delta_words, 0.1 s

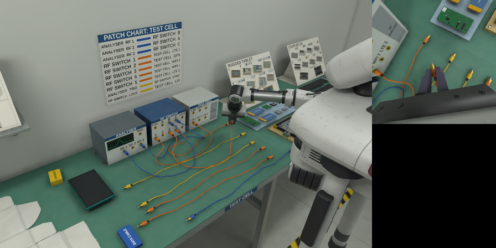R 251 767 1276, 6 90 42, 99 0 -14, 13. Base. Camera 1666, 1 52 85, 100 -2 0

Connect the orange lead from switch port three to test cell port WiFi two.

R left 28 up 3 away 8 ccw 10 close 13 B500500500
